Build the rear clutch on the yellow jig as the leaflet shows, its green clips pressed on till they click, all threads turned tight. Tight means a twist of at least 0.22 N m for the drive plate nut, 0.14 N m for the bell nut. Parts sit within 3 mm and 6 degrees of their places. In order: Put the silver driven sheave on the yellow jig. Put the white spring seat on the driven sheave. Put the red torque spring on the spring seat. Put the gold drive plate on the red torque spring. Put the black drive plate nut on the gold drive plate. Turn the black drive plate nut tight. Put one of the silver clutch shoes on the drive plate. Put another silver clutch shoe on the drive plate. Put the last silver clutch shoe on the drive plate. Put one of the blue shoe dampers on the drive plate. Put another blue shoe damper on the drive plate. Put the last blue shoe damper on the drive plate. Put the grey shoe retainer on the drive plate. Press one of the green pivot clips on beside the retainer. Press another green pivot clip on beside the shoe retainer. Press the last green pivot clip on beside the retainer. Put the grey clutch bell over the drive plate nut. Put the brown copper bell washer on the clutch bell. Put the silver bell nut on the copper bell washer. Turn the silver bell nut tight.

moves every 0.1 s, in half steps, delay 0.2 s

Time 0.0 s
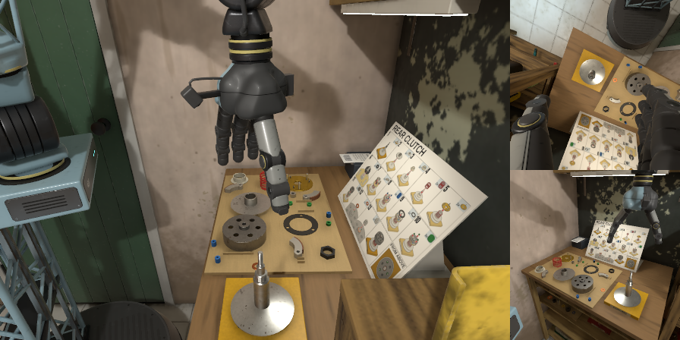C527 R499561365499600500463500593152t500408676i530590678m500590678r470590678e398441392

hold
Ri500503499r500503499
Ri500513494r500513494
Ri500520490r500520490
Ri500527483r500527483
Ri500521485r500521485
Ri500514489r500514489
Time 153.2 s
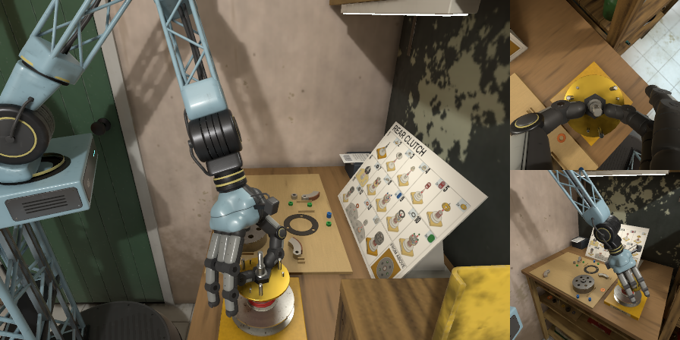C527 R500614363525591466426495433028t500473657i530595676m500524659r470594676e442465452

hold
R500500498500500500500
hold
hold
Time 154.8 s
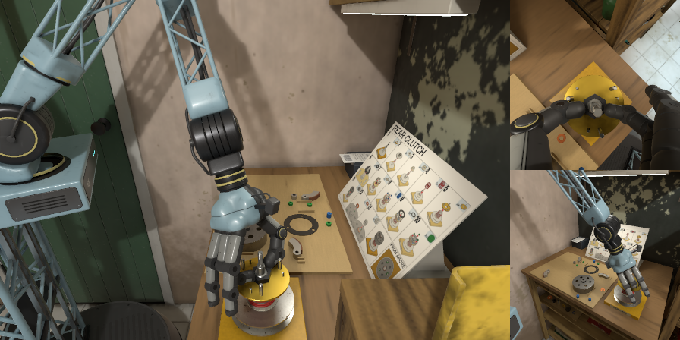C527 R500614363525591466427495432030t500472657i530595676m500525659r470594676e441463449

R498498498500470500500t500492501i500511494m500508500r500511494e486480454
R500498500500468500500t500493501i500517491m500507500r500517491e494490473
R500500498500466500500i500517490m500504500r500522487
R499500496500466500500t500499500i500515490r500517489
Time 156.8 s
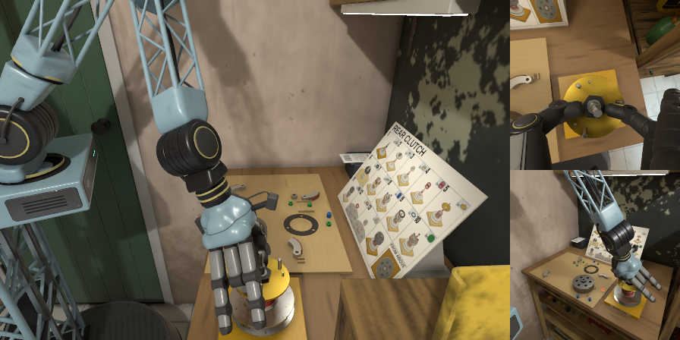C527 R500615362540590485477494403034t500469658i530620662m500526660r470619662e440459434

hold
hold
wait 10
R500502500500508500500
R500502500500518500500
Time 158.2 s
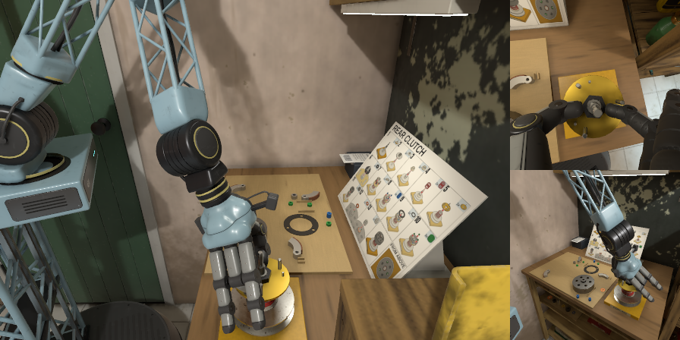C527 R500615362540590485477494403034t500469658i530621661m500526660r470614666e440459434

R500502500500522500500
R502502502502522500500
R502502500502524500500
R502502500500524500500t500504498i500499501m500494498
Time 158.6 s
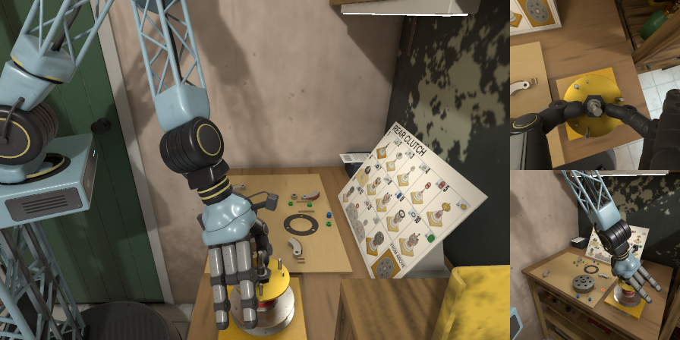C527 R500615362538590481465495406034t500469658i530621661m500526660r470614666e439459435

R502502500500524500500
R504502499500522500500t500505498i500498501m500492497r500505496
R502500500500522500500e500502508
R502500500500524500500t500505499i500499501m500490496r500504497
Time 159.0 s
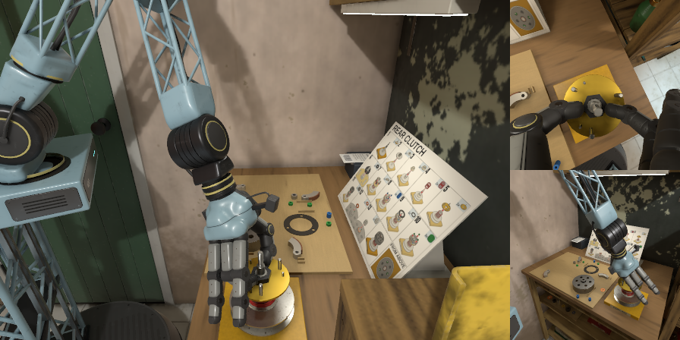C527 R500615362535590475451495413033t500470657i530619662m500526660r470614666e438458436

R502502500500524500500i500494504r500502498
R502502500500522500500t500507498i500494504m500489495
R502502500500522500500i500497502m500488495
R502502500500522500500t500508498i500497502m500488495r500496503
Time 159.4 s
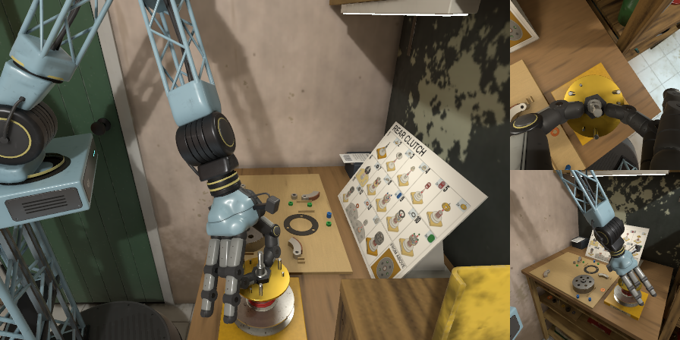C527 R500615362531590470438495422031t500471657i530613666m500524660r470616664e438458439

R502502500500522500500i500496503m500487495r500494504
R502502500498522500500t500509497m500486494r500494504
hold
R502504502498506500500t500510496i500497502m500485493r500496503
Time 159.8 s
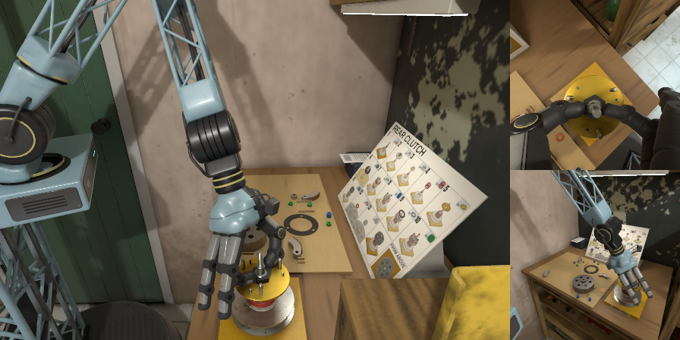C527 R500614362526591466427495432029t500472657i530610668m500523660r470611667e442464450

hold
Rm500483492r500496502
hold
R500500500500500500500t500511496i500498501m500482491r500498501
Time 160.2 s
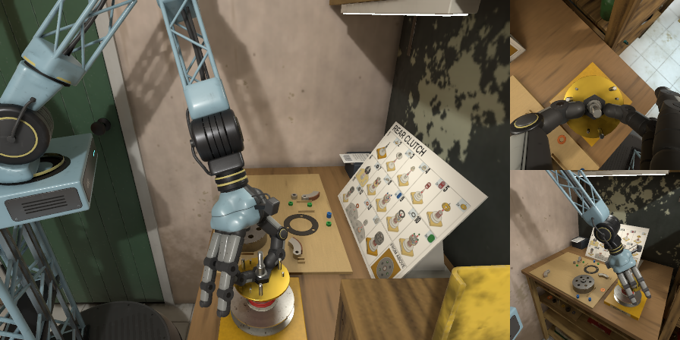C527 R500614362525590465425495434028t500472657i530607670m500524660r470607670e443466453

Ri500497501m500481491r500498501
hold
Rt500512495i500497502m500480490r500497502
Rt500508497i500499501m500487494r500499501
R500502500t500501499i500501500m500497499r500501500
R500504500500500500500t500499500m500501500r500502499
Rr500501499
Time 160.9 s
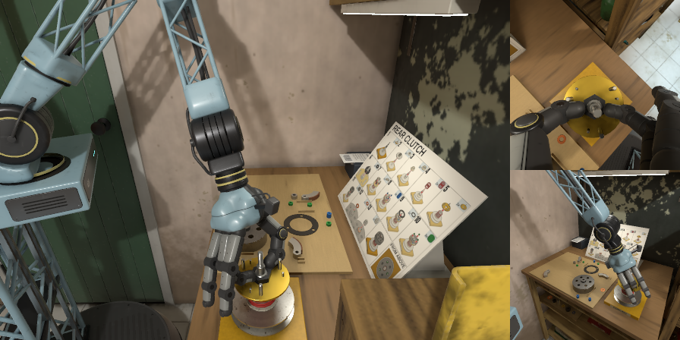C527 R500614362525590465425495434028t500472658i530604672m500524660r470604672e442466453

R500504500500494500500t500498500m500501500
R500500500500482500500m500501500
R500496498500472500500t500495500m500504500e470452411
R499496496500470500500t500493500i500509494m500508500r500509494e471460418
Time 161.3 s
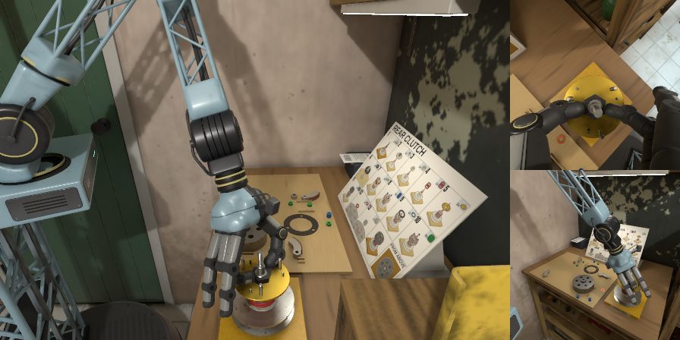C527 R500615363526590466429494430033t500470657i530605671m500526660r470605671e441463448

R498498498500470500500i500513491m500507500r500514491e483478444
R498500500502468500500t500498500i500514490m500504500r500514491
R500498498502466500500t500500501i500511491r500511492
R500500498500466500500i500507494r500506495e500500484
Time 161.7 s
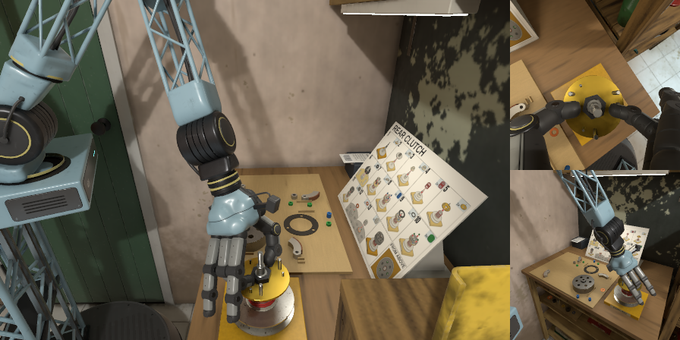C527 R500614362533590473446495416045t500465657i530617664m500533660r470618663e437457436

R500500498500466500500m500499500r500504497e498496474
R500500498500466500500i500502498
R499500496500468500500t500504500i500502499
R500504500500478500500t500507500m500496500
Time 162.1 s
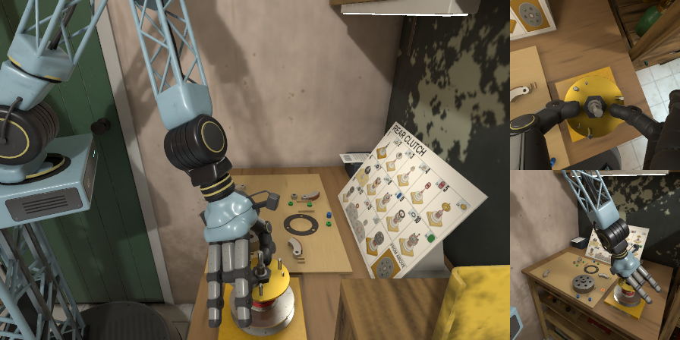C527 R500614362539590481467495406044t500465658i530623658m500532660r470623658e437457432

Rt500510500m500492500r500501499
R500502498t500510500m500490500
Rt500500499m500499499
R499502496t500501497i500496503m500496497r500496503
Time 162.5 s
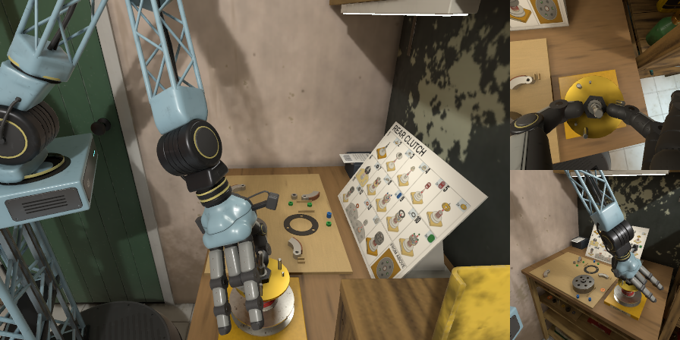C527 R500614363540590486477495403034t500471659i530625657m500528661r470625657e438457431

Rt500502497i500495505r500494505
Rt500502498i500494505m500498499r500494505
Rt500502499
Ri500497502
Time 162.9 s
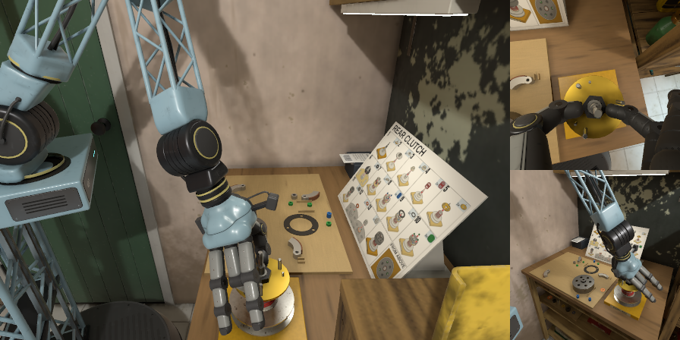C527 R500615362540590485477495403034t500469658i530620661m500527659r470619661e438457430

Ri500498501r500499501
Rt500504499m500497500r500499501
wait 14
R500502500500508500500
R500502500500518500500
R500502500500522500500
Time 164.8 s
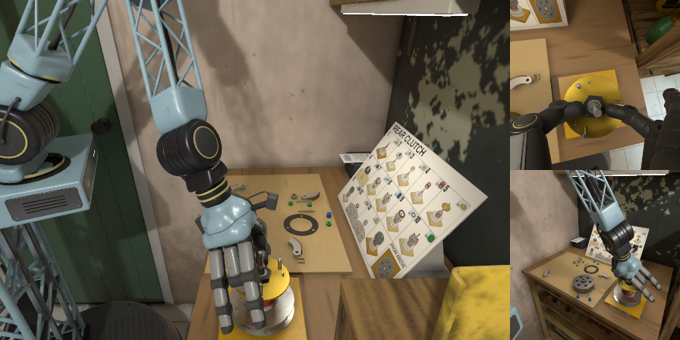C527 R500615362540590485475495403034t500469658i530617663m500527659r470617663e438457431

R502502500500522500500
R502502500500522500500
R504500499500524500500t500505499i500499501m500497499r500498501
R502500500500524500500i500498502m500496499
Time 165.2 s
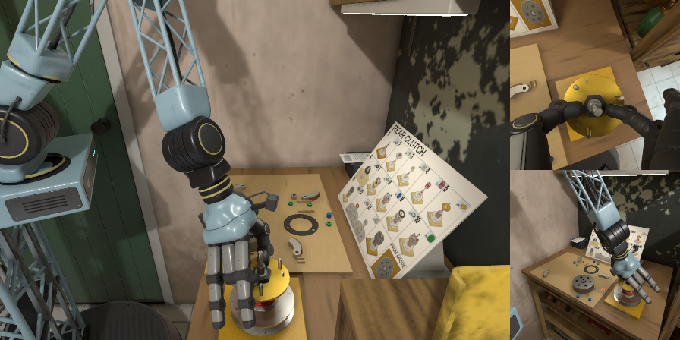C527 R500615362537590479461495408034t500470657i530617663m500526659r470617663e437457432

R502500498500522500500t500505499i500497502m500494498r500498502
R502502498500522500500t500506498i500497502r500498502e498498498
R502502498500522500500m500493497r500497502
R502502500500522500500i500498502m500493497r500499500
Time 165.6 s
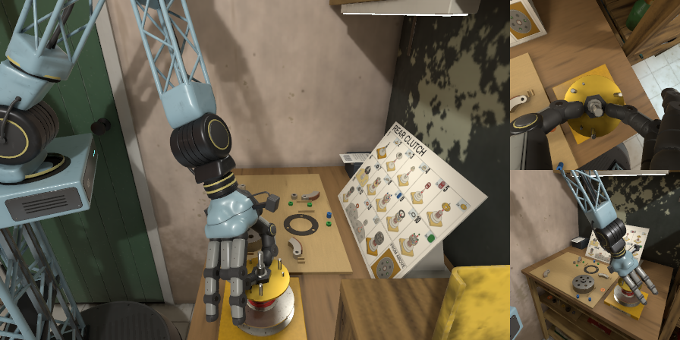C527 R500615362534590473447495415033t500470657i530614665m500526660r470615665e436456432

R502502500500522500500t500507498m500492497r500499500
R502502500500522500500t500508498i500497502m500491496r500498501
R502502502500522500500t500509497m500490496r500497502
R502502500500522500500t500509497i500497501m500489495r500497502
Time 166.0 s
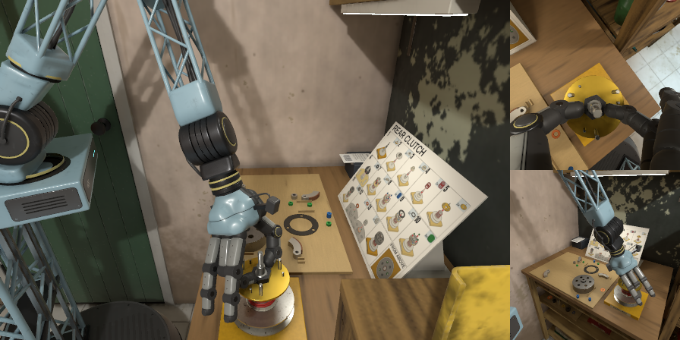C527 R500615362529590469435495425030t500472657i530612667m500525659r470612666e438458438

R500502500500522502500t500509497i500498501m500488495r500497502
Rt500509497i500498501m500487495r500497502
R500504500498506500500t500510497i500498501m500487495
Rt500510496i500498502m500486494r500497502
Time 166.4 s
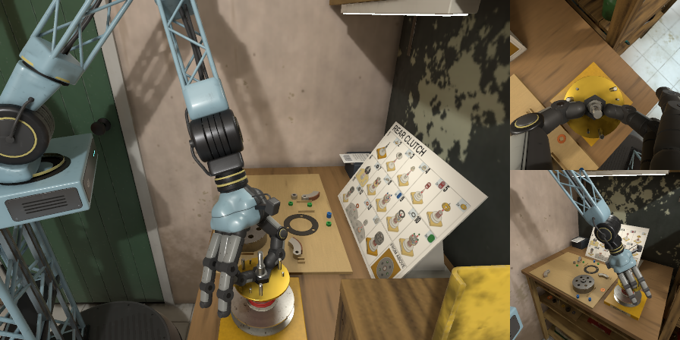C527 R500614362524591465425495434029t500473657i530608669m500525659r470608669e442466453

hold
Rt500511495i500497502m500484493r500497502
R500500500
hold
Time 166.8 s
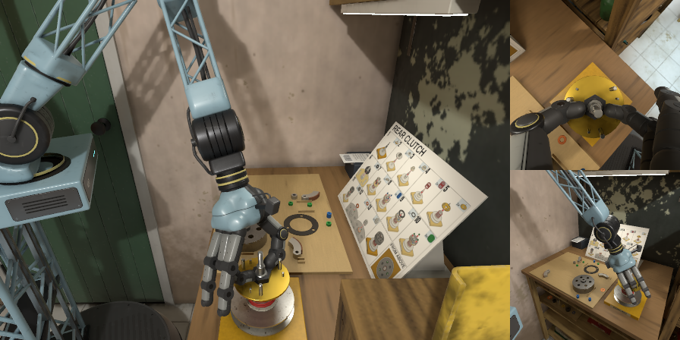C527 R500614362524590465425495434029t500473657i530606671m500524659r470606671e442466453

Rt500512495i500498501m500482492r500498501
Rt500514494i500498501m500480491r500497501
Rt500509497m500488495r500499501
R500504498500500500500t500501499i500501500m500498499r500501499
Rt500499500m500501500r500502499
Rt500499500
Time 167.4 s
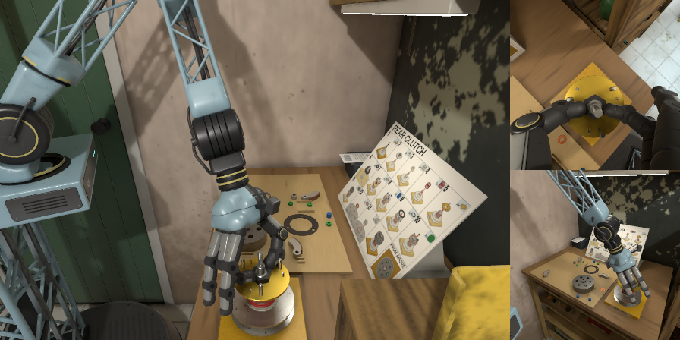C527 R500614362524590465425494434028t500473658i530603672m500524660r470603672e442466453

R500504500500494500500t500499500m500502500
R500502498500482500500t500498500e481466435
R497498497502472500500t500495500m500504500e472454414
R497496497502468500500t500492501i500509494m500507501r500509494e473462424
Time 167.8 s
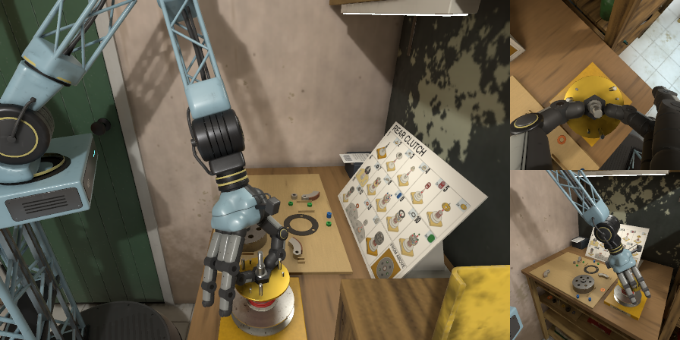C527 R500615363525590465427494432032t500471658i530604672m500526659r470605671e441463448

R498498500500468500500t500493501i500513491m500506501r500514491e482476447
R498498500500468500500t500495500i500514490r500514490
R500498498500468500500t500499500i500512491m500501500r500511492
R500498498500466500500t500501500r500507494
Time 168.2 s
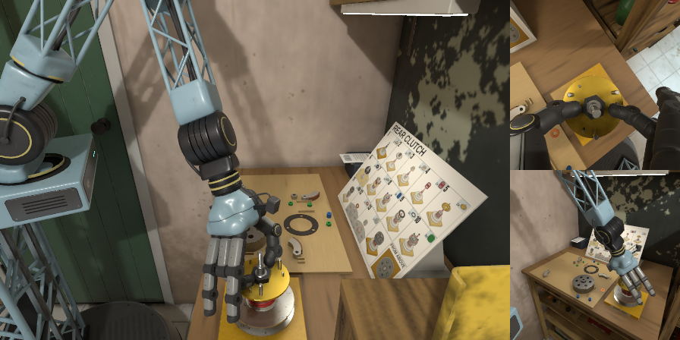C527 R500614362532590472443494418045t500464658i530614666m500532660r470615665e437457436

R500500498500466500500t500502500i500504496
R500500498500466500500i500502498r500502498
R500502498502468500500t500501500m500498500
R500502500502478500500t500503500m500495500r500501499
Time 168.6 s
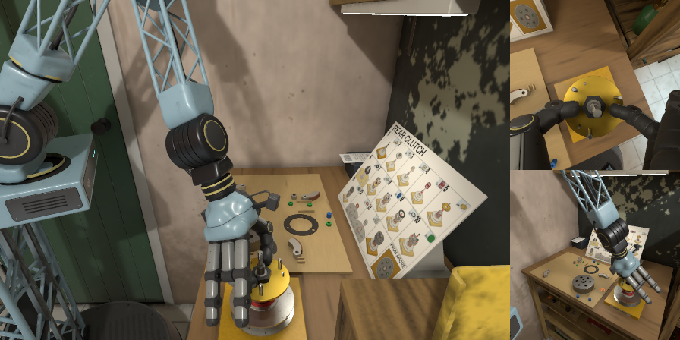C527 R500614362538590480464494407045t500465658i530622659m500532660r470623658e438458434

R500504500t500507500m500492500
Rt500509500m500490500
Rt500511500m500495500
Rt500502499i500502498m500495498r500499501
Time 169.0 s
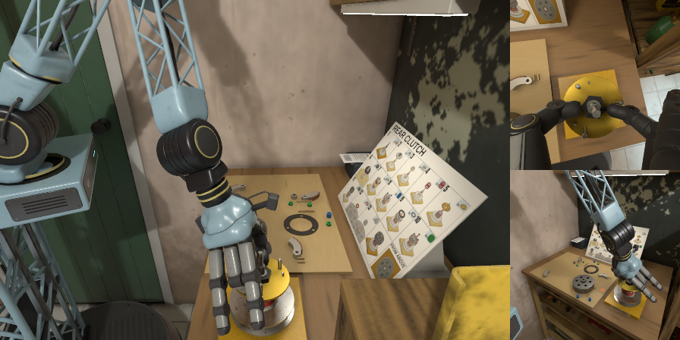C527 R500615362540590486476495403035t500468658i530622660m500527660r470624657e439458432

Rt500501498i500501499r500496503
Ri500499500r500495505
Rr500495504
hold
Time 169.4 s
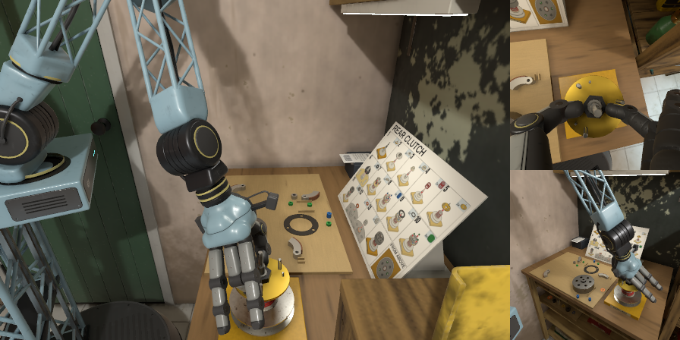C527 R500615362540590486476495403034t500469658i530620661m500526660r470622659e439458432

Ri500503498m500496499r500499501
hold
Ri500503497r500504496
Rr500502498
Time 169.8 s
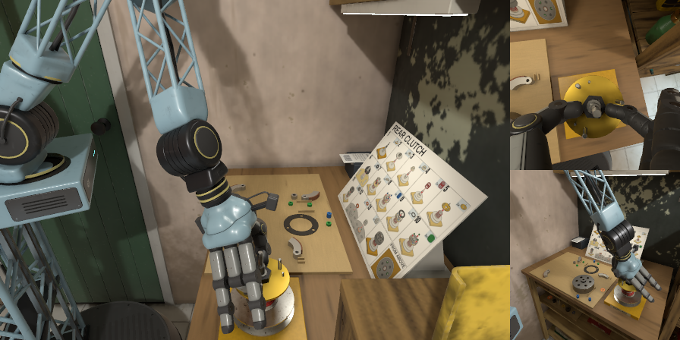C527 R500615362540590486476495403034t500469658i530617663m500526660r470616664e439458432

Ri500499500
Ri500498502r500498502
hold
Rr500498501
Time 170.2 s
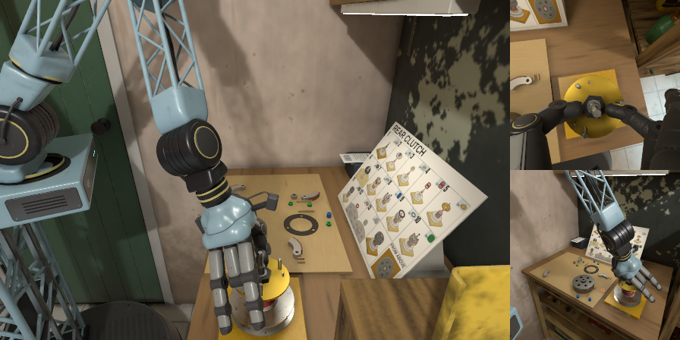C527 R500615362540590486476495403034t500469658i530618662m500526660r470619662e439458432

Ri500501499r500502498
Ri500503498r500502498
Ri500502498r500499500
hold
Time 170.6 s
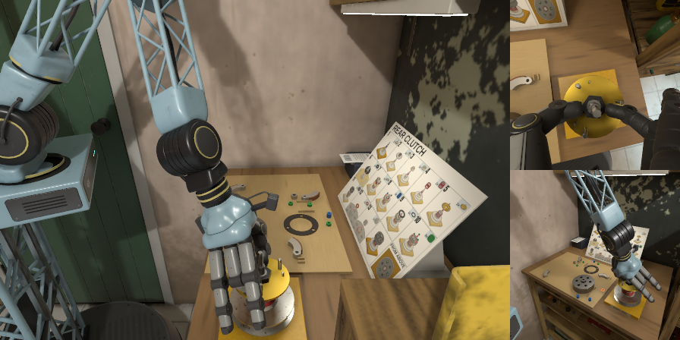C527 R500615362540590486476495403034t500469658i530618663m500526660r470618663e439458432

hold
hold
hold
hold
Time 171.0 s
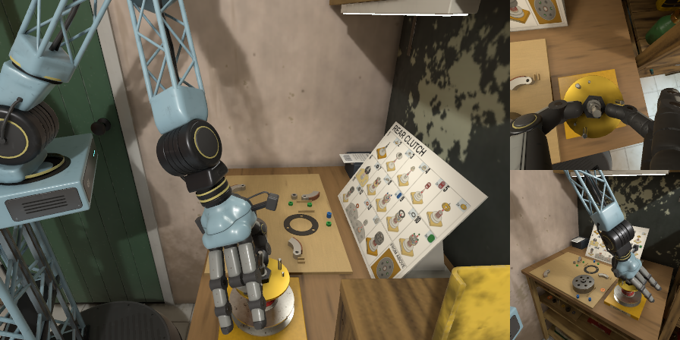C527 R500615362540590486476495403034t500469658i530614666m500526660r470616663e439458432

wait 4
R500502500500510500500
R500502500500520500500
R500502502500526500500
R502502502500526500500
R502502500500526500500
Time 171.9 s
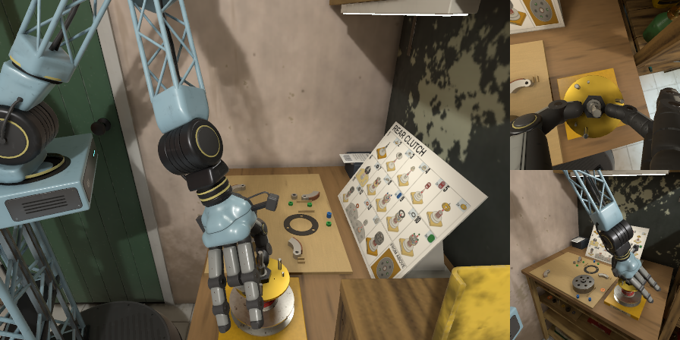C527 R500615362539590482468495405034t500469658i530614666m500526659r470616663e438458434

R502502500500524500500
R502500500500524500500
R502500500500526500500t500504499i500505496m500494498r500500501
R502500500500526500500m500493497r500499501
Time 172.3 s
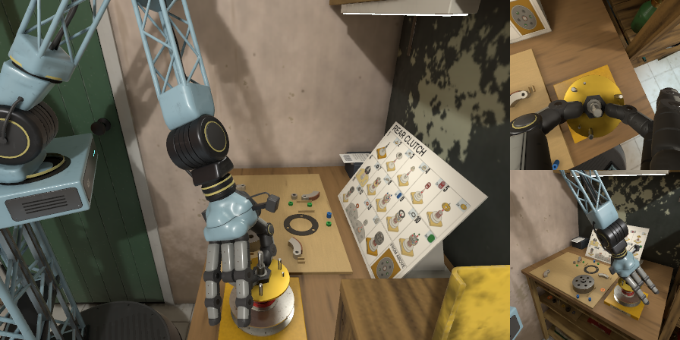C527 R500615362535590476453495412034t500469657i530614666m500526660r470616663e437457435

R502502502500526500500t500505499i500504497m500493497r500498502
R502502502500524500500t500505499m500492497r500497502
R502502502500524500500t500506499i500501499m500491497
R502502502500524500500m500490497r500497502
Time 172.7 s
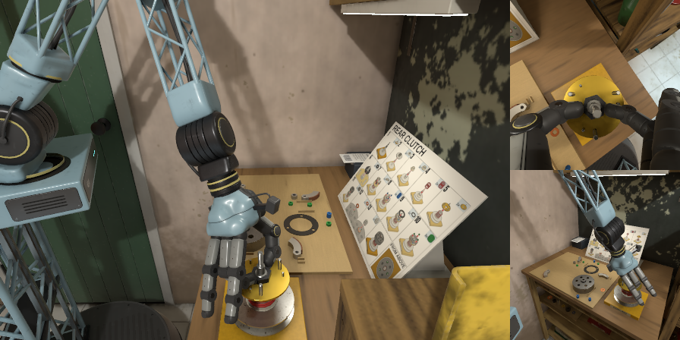C527 R500615362530591470437495422031t500471657i530617664m500525659r470615665e438458438

R502502502498524500500t500506498m500489496
R500502502498516500500t500506498i500498501r500498502
Ri500497502r500498501
R500504500i500496503r500498501
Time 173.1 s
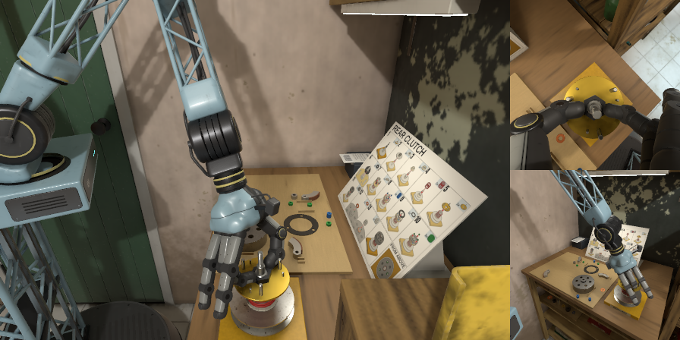C527 R500614362525590465425495434029t500472657i530616664m500524660r470612667e442465452

Rt500506498i500495503m500489495
hold
R500500500t500507497i500496502m500487494r500499501
hold
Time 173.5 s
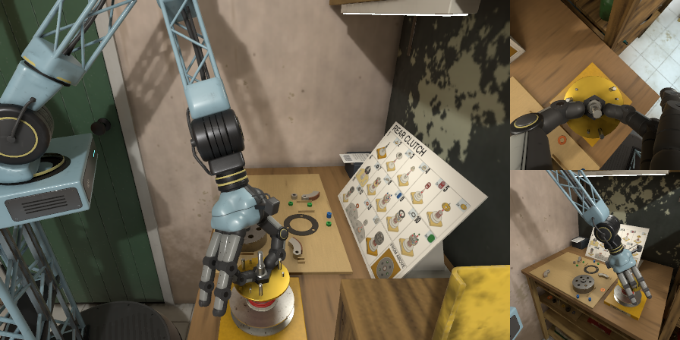C527 R500614362525590465425495434029t500472657i530611667m500524659r470610668e442466453

Rt500509497i500498502m500485493r500497502
hold
Rt500506498i500499501m500490496r500499501
R500504500t500501499i500500499m500498499r500501499
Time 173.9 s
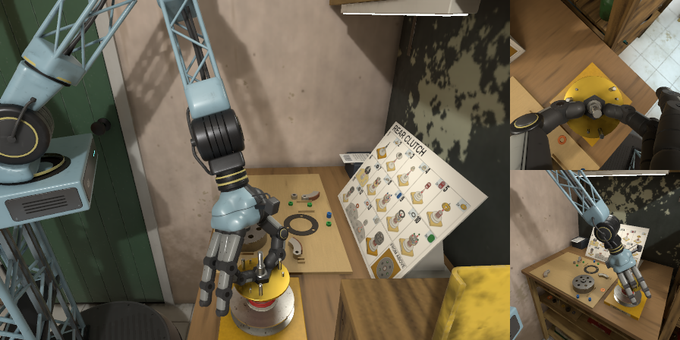C527 R500614362525590465425495434028t500472657i530609669m500524660r470608670e442466453

R500504500500498500500t500499500m500501500r500502499
hold
R500504500500494500500t500498500m500501500
R498500500500482500500t500498500m500501500
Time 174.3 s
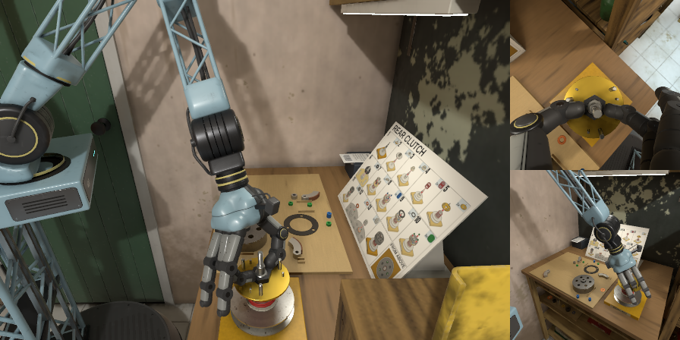C527 R500614362525590465425495434030t500471657i530608669m500525659r470610669e442465452

R498496498500472500500t500495500m500504500e475460426
R497496497502470500500t500493500i500507496m500508500r500506495
R500500500500470502500t500494501i500509494m500507500r500510492e488484458
R500498498500468500500t500497501i500510493m500503501r500511491
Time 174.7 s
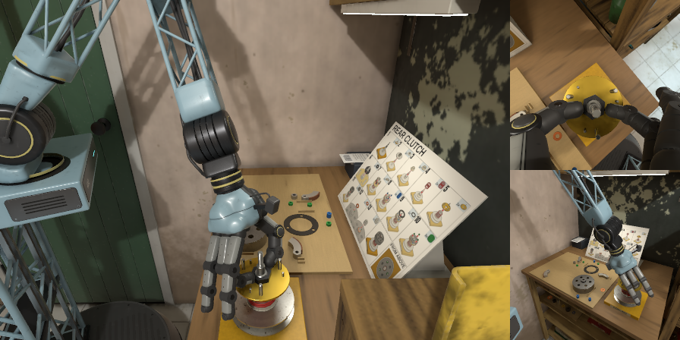C527 R500614363531590470439495421042t500466657i530612666m500531659r470612666e438459440

R500498498500466500500t500500501i500509493r500509493
R500498498500466500500t500501500i500507494
R500500498500466500500i500505496r500503497
R500500498500466500500
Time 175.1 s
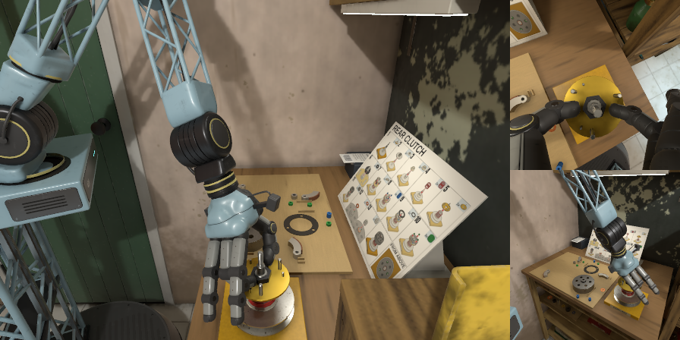C527 R500614362536590477456494410045t500465658i530622659m500532660r470623658e437457435

R498500498502468500500t500504500m500498500r500501499
R500502498502480500500t500507500m500495500
R500504498t500510500m500491500r500501500
R500504500t500507500m500490500
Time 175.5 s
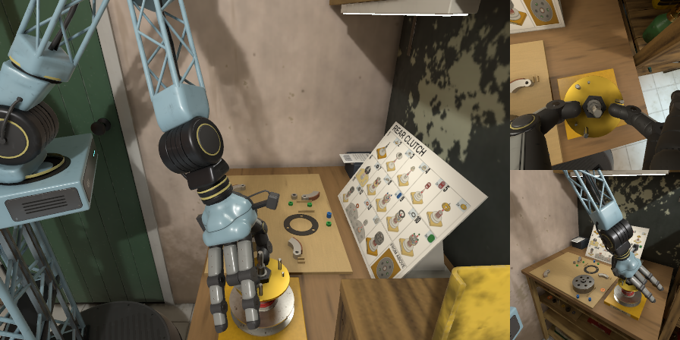C527 R500614362540591485475495403039t500468658i530625657m500530660r470624657e438458432

R500502498500500500500t500501499i500499501m500498498r500499501
R500504498t500506496i500494505m500488493r500496503
Rt500513493i500493506m500480488r500493506
Rt500516492i500492506m500477488r500492506
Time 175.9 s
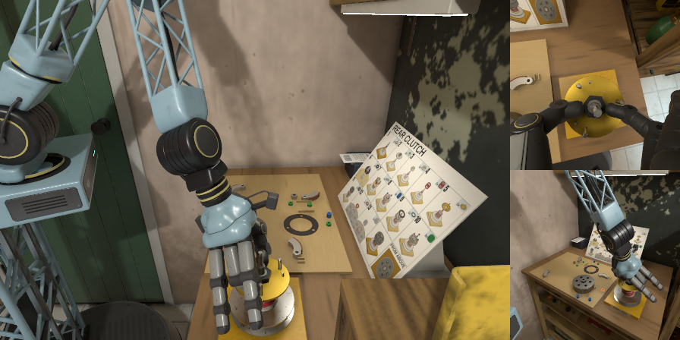C527 R500614362540590486476495403034t500469658i530623658m500526659r470623658e439458432

Ri500492506r500492506
Rt500518492i500492506m500475488r500492506
R500502500500506500500i500492505r500492505
R500504500500514500500i500492505r500492505
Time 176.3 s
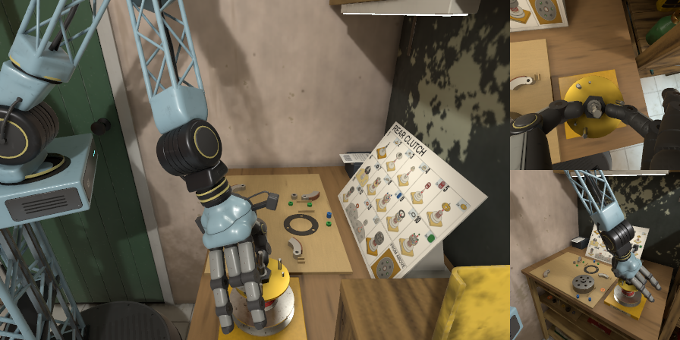C527 R500614362540590486476495403033t500470658i530612667m500526659r470613666e439458432

R500504500498520500500i500492505r500492505
R502504500498522500500i500492505r500492505e502504518
R502504500500524500500i500492505r500492505
R502504500500524500500i500494503r500492504
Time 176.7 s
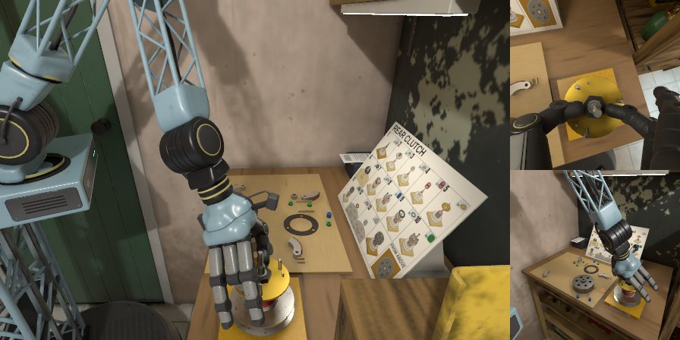C527 R500614362539590481466495406033t500470658i530603672m500526660r470604672e438458434

R502504500500522500500
R502504500500516500500
R502504500500512500500i500498501r500497501
R502504500500510500500e505504505
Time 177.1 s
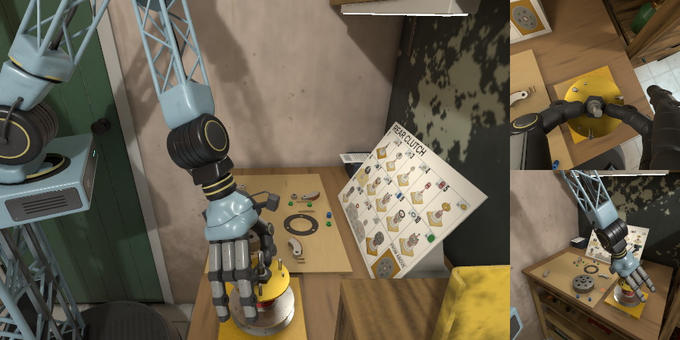C527 R500614362536590476455495411033t500470658i530597675m500527660r470596676e437457435

R502504500502510500500e505504505
R502504500502510500500
R502504500500512500500
R502504500500512500500
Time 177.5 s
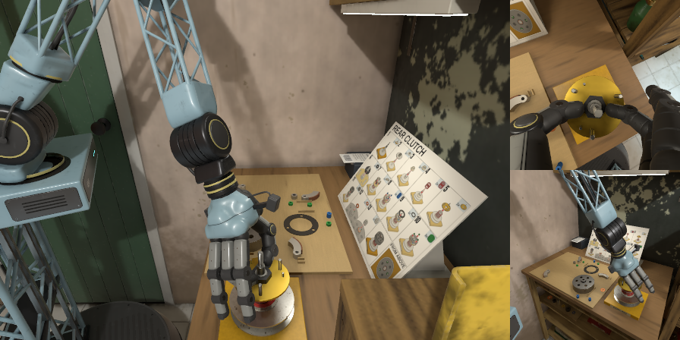C527 R500614362535590475450495413033t500470658i530596676m500527660r470594676e437457435

R502504500500510500500
R502504498502510500500
R502504498502510500500
R502504498500512500500
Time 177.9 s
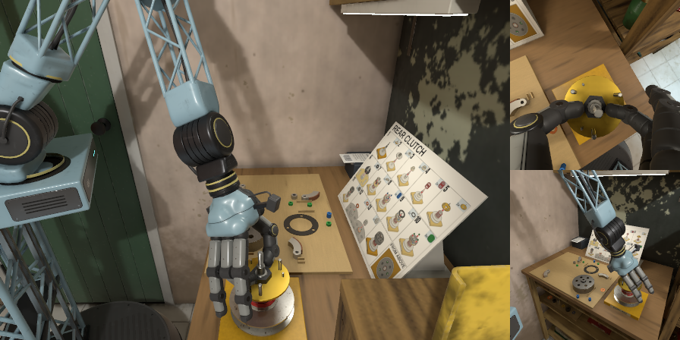C527 R500614362533590473446494416033t500470658i530596676m500527660r470594676e437457436

R502504500500514500500
R502504500500520500500
R503504497500520498500
R503504497500518498500
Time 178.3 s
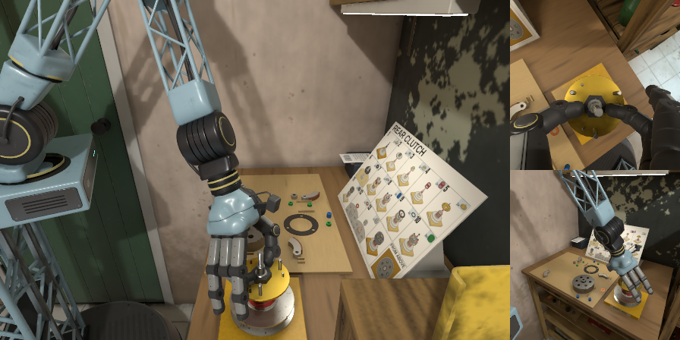C527 R500614363530591471439495421033t500471658i530596676m500527660r470594676e438458438

R503504497502514500500
R502504498500510500500
R502504498500510500500
R502504498500510500500i500499500m500473485
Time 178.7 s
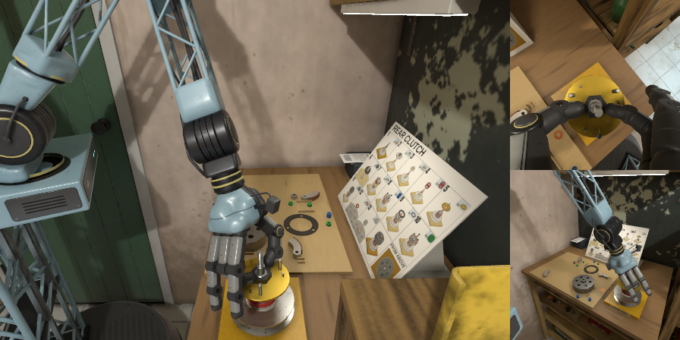C527 R500614363528591468433495426033t500471657i530596676m500527661r470594676e439460444

R502504498500514500500
R502504498500518500500
R502504498500518500500
hold
